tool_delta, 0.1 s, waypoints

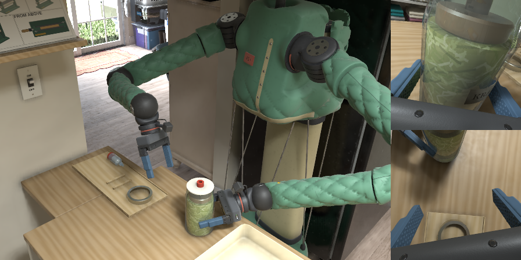R -102 707 1029, 25 90 -36, -47 -21 -86, 105. L 26 813 937, -96 19 -18, -19 0 98, 91. Base. Camera 874, 1 48 88, 100 -2 0

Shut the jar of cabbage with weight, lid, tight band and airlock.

R419486507529475444500 L499500501500499500479 B501499500
